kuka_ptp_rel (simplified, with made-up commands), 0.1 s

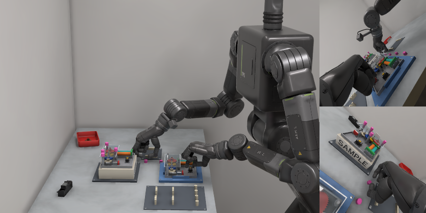R joints -2 33 -23 116 4 -65 39, 393 -229 16, 7 0 -100, 100 -4 7, 8, tips 17 31 106, 18 64 108, 6 43 74, -10 40 66, -21 39 59. L joints -10 22 -61 117 -52 -37 50, 260 -59 47, 52 -25 -82, -64 53 -56, 0, tips 21 -44 80, 17 -48 125, 6 -44 74, -10 -40 66, -22 -39 59. Torso joints 358. Base. Camera 614 1689 762, -14 -95 -27, -99 14 0

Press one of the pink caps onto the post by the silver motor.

L: PTP_REL {A1 0.01, A2 -0.07, A3 0.02, A4 -0.13, A5 -0.05, A6 0.06, A7 0.05}
